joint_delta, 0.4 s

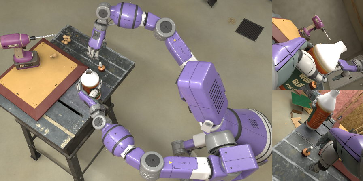R joints -2 121 34 52 144 -86 -68, 526 -488 991, -6 -7 -100, 62 78 -10, 61, tips 15 9 124, 21 85 126, 4 85 125, -12 86 122. L joints 131 -5 -102 57 37 17 153, 591 -315 1020, -39 -92 0, -92 39 1, 67, tips 15 -3 125, 20 -85 125, 3 -85 125, -13 -86 121. Torso joints 258. Camera 566 495 2325, -11 -48 -87, -98 19 2

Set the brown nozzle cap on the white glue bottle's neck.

R512501502580492554555501t500500500i500500500m500500500r500500500 L506500492499498507507485t502459496i500528495m501516496r501509499
